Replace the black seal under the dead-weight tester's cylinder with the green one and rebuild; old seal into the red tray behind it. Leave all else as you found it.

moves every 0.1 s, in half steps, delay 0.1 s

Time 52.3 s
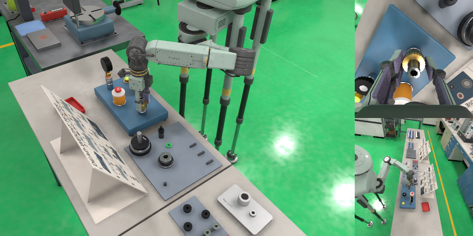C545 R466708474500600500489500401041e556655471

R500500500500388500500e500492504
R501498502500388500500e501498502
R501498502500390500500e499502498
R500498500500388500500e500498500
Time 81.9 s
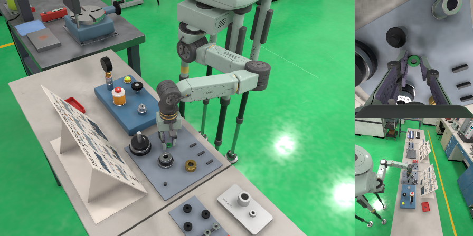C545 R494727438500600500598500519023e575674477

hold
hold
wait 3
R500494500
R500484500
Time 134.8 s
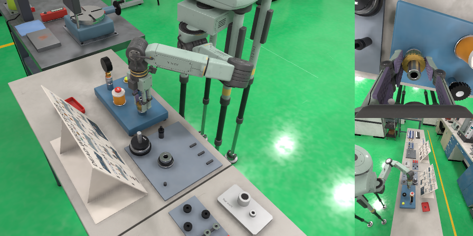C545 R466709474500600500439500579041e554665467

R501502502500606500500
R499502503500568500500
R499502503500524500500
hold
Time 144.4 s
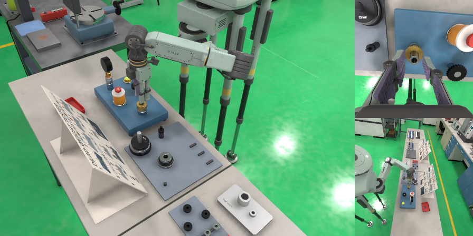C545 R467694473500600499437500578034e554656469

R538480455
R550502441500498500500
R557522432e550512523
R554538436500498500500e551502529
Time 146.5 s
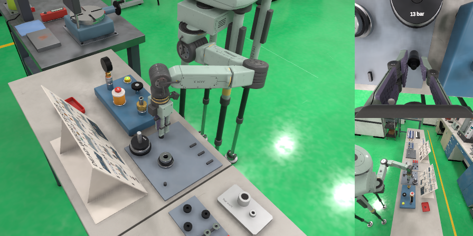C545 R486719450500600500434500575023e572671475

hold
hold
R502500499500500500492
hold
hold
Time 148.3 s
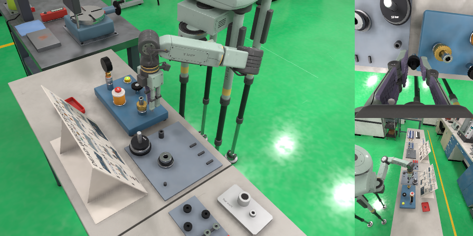C545 R475690463500600499434501575022e561653474

R450458557
R460478546
R472498531
R488514515
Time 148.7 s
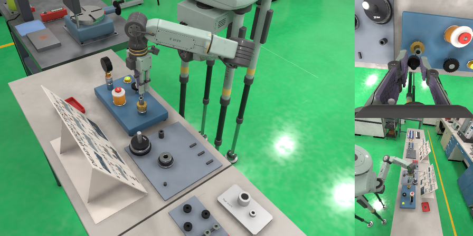C545 R466685473500600500434501575022e553648473

R496518505
R500512500
hold
hold
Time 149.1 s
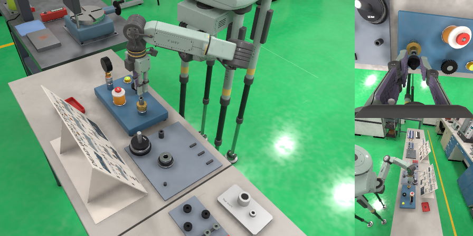C545 R466688474500600500434500575022e553649472

hold
R500502500
R500504500
R500506500
R500506500e505496504
R500506500
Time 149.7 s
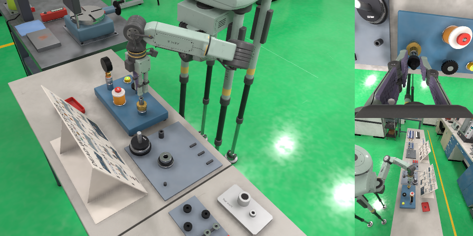C545 R466689474500600500434500575022e553649473

R501504502
R500506500
R500508500
R500510500
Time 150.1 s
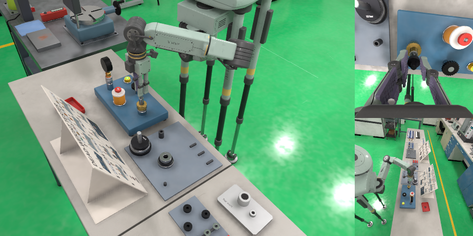C545 R466690474500600500434500575022e554649473

R500510500
R500510500
R500510500
R500510500
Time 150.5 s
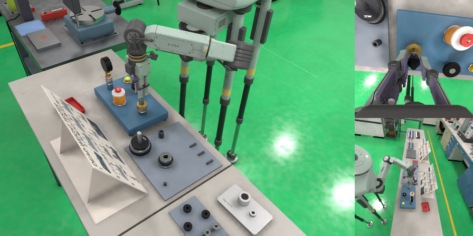C545 R466692474500600500434500575022e554650472

R500510500
R500510500
R500510500
R500510500
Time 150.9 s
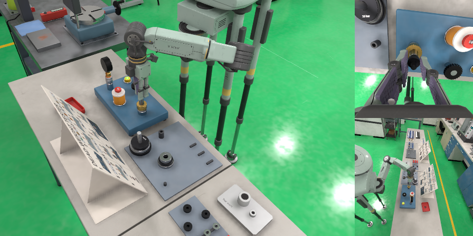C545 R466695474500600500434500575022e554651472

R500510500
R500506500
hold
hold
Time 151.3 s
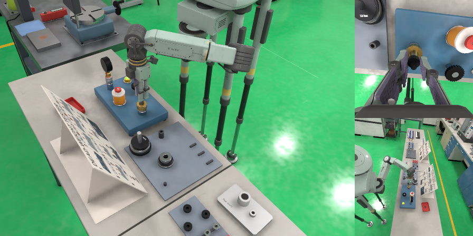C545 R466696474500600500434500575022e554652472

R500502500500500500512
hold
hold
hold
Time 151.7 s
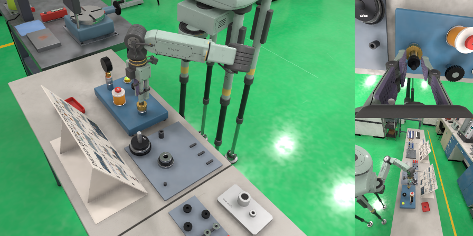C545 R466697474500600500434500575034e554652472

hold
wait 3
R500486500500500500493
R500472500
R500464500
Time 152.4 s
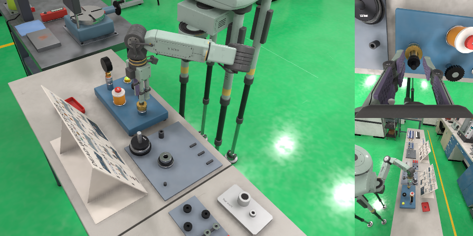C545 R466695474500600500434500575032e554651472

R501462497500498500500
R500464481500494500500
R501470460500490500500
R502494431500488500500e497498499
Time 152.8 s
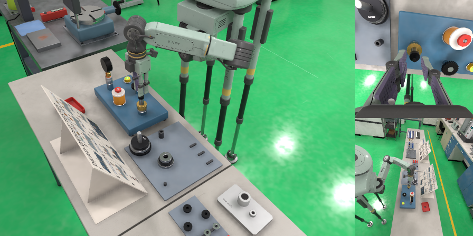C545 R466687471500600500432500573027e553648473

R503516406500488500500
R505532398500488500500
R503542399498488501500
R503550402497488499500
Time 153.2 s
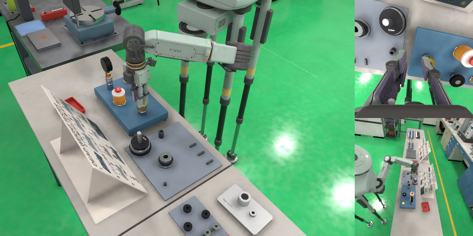C545 R466692450500600501425499566027e552653470

R502554409497488499500
R501548433498488501500
R500538458498490501500
R502522480497494499500
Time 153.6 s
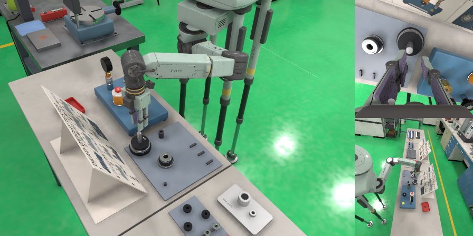C545 R467701436500600501420499560027e549658467

hold
hold
hold
hold
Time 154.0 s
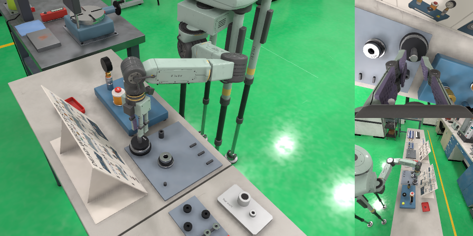C545 R467702434500600500419500559027e549659467

R499504498
R499508498
R500512500
R500512500
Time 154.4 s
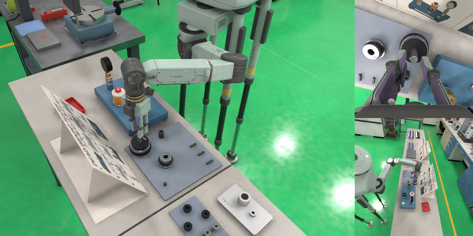C545 R467704434500600500419500559027e549659466

R500512500
R500510500
R500510500
R500510500
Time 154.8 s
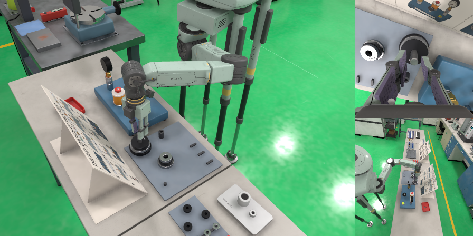C545 R467706434500600500419500559027e550660466

R500510500
R500510500
R500512500
R500512500
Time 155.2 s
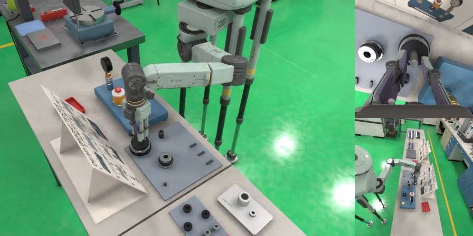C545 R467708434500600500419500559027e550661466

R500512500
R500510500
hold
hold
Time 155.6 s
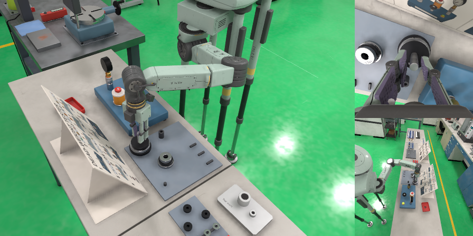C545 R467710434500600500419500559027e550662466

hold
R500500500500500500479
hold
hold
hold
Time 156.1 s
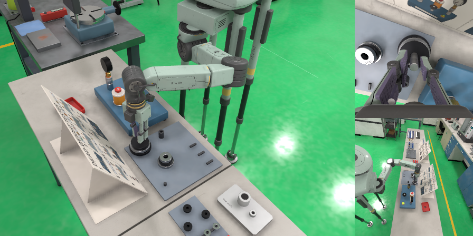C545 R467710434500600500419500559017e550662466

hold
hold
hold
hold
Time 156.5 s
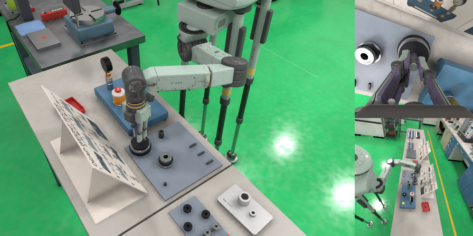C545 R467711434500600500419500559014e550662466

hold
hold
R500490500
R500476500
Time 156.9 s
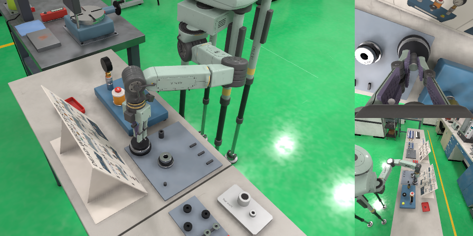C545 R467710434500600500419500559014e550662466

R499452503500502500500
R499428510498506501500e495462510
R498404520498506501500e495454515
R501396532500506500500e494452518
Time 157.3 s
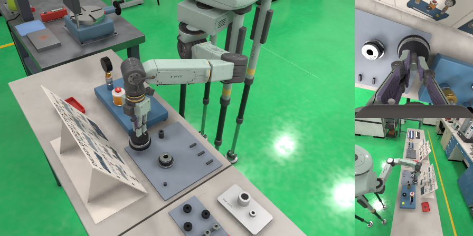C545 R467698436500600500421500561014e549656467

R500400545500506500500e495454519
R499410555500506500500e499456522
R496416566500508500500e502458522
R498424572500508500500e502462522
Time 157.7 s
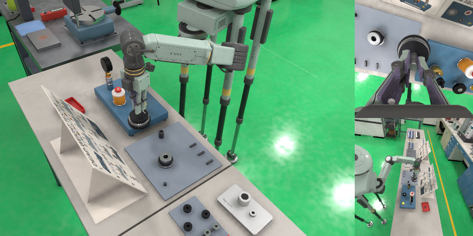C545 R466681447500600500424500565014e549647471

R497432579500506500500e504464521
R499440585500506500500e505466523
R497452586500506500500e504470521
R497466582500506500500e499492506
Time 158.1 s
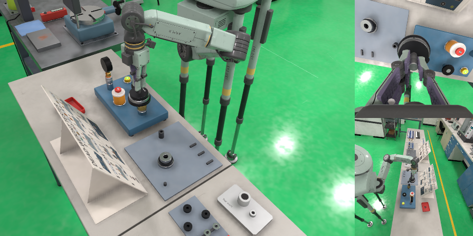C545 R466669464500600499427500569014e550641476

R498486562502506499500e494516487
R499502543502506499500
R500510519
R500508507
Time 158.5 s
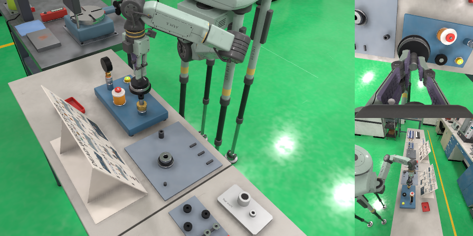C545 R466670474500600499430501571014e549643474

R500502500501500502500
R500496500
hold
hold
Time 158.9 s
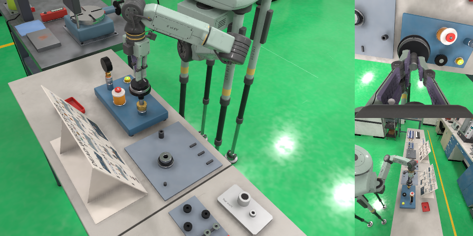C545 R466671474500600500430500571014e550644474

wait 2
R503496501
R504498502
R503500501
R501498502
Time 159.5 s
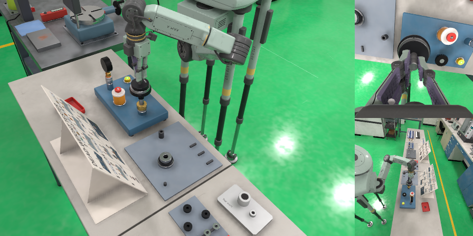C545 R466673474500600500430500571014e550645473

R501498502
R501496502
R500498500
R500502500
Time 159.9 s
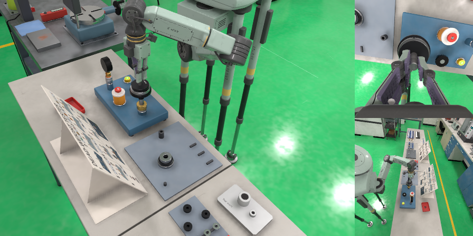C545 R466674474500600500430500571014e550645473

R501504502
R501504502
R501502502
R500502500
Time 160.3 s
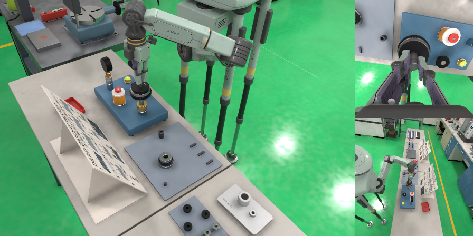C545 R466677474500600500430500571014e551647473

hold
R501494502
hold
hold
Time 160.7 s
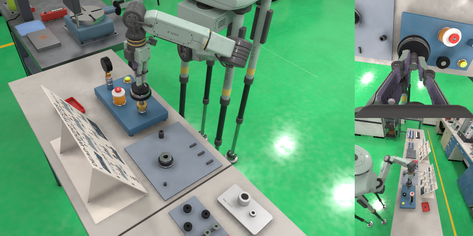C545 R466677474499600500430500571014e551647473

R501492502
hold
hold
hold
R500492500500500500513
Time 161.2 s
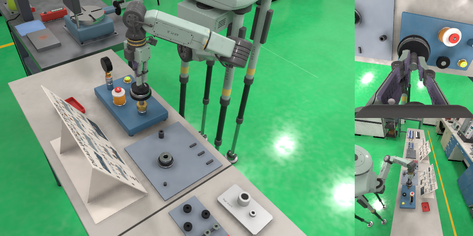C545 R466677474499600500430500571014e551647473

R500500500
hold
hold
hold
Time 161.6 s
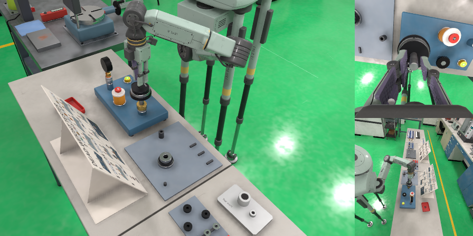C545 R466677474499600500430500571027e551647472

hold
R500488500500500500540
R500476500500500500540
R500466500500500500540
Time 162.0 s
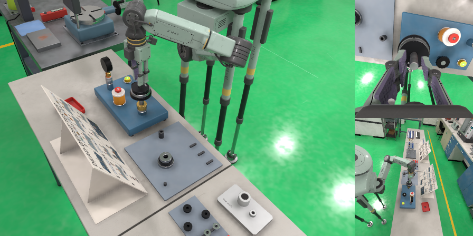C545 R466675474499600500430500571035e550646473

R502462499500500500537
R507454489500496500500
R514454473500490500500
R524476448500488500500e510492508
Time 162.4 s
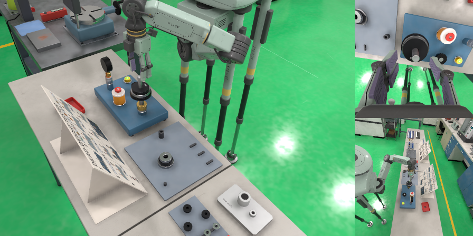C545 R467665471499600500428500569069e549643474

R534504425499490498500e520510502
R539530415499488498500e526528496
R537546416500488500500e526536493
R538556417500488500500
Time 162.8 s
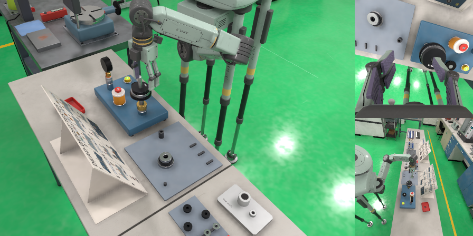C545 R475670455500600500422500563072e554648474

R537560419500488500500
R535564424497488499500
R534570425497488499500
R531574429497488499500e523522502
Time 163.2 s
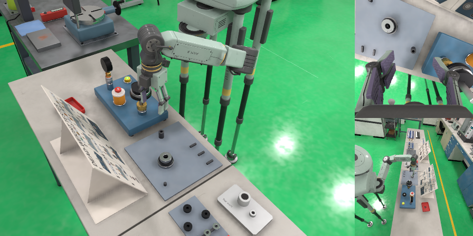C545 R482683438500600500417500556072e559656472

R532578431500488500500e521508508
R529576437498490501500e514518500
R528582443498490501500e513536494
R522586449497488499500
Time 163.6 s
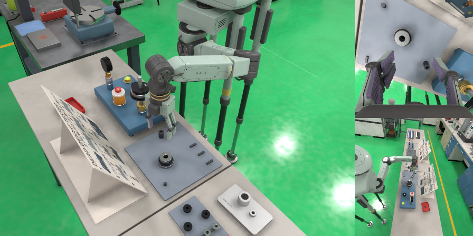C545 R488700424500600500413500549072e562661472

R519586458497488499500
R510570475498488501500
R506552487500488500500
R502528496
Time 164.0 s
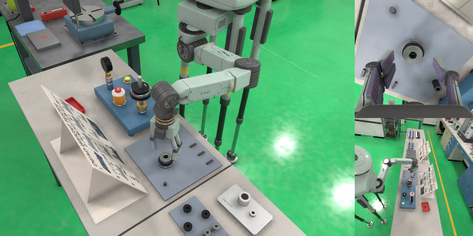C545 R491715418500600500409500541072e563668470

hold
hold
hold
R500502500
R500506500
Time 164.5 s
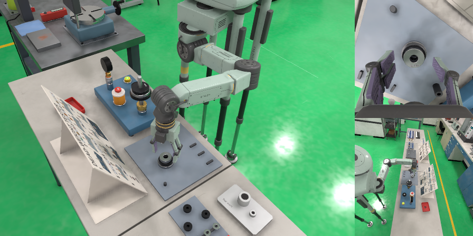C545 R491716418500600500408500540072e564669470

R500510500
R500512500
R500512500
R500512500
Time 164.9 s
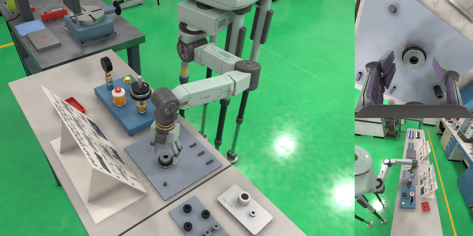C545 R491719418500600500408500540072e564670470

R500510500
R500510500
R500512500
R500512500
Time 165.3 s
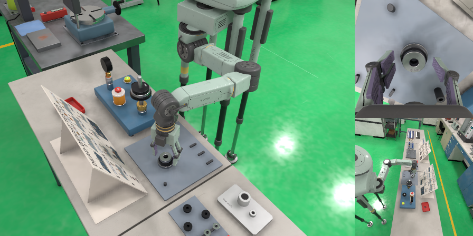C545 R491721418500600500408500540072e564671470

R500510500
R500510500
R500512500
R500512500
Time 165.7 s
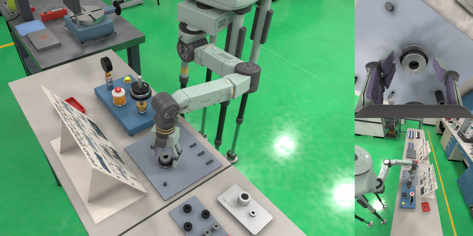C545 R491724418500600500408500540072e564672470

R500512500
R500510500
R498510501
R498512501
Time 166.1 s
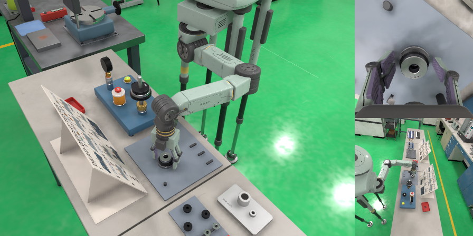C545 R491726418500600500408500540072e564673470

R500510500
hold
hold
hold
R500500500500500500477
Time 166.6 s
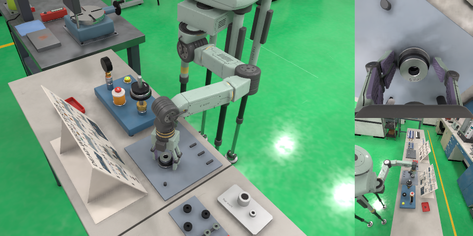C545 R491727418500600500408500540072e565674470

hold
hold
hold
hold
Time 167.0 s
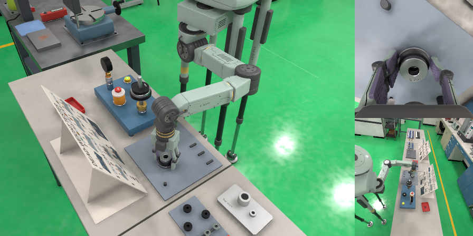C545 R491727418500600500408500540059e565674470

hold
hold
hold
hold
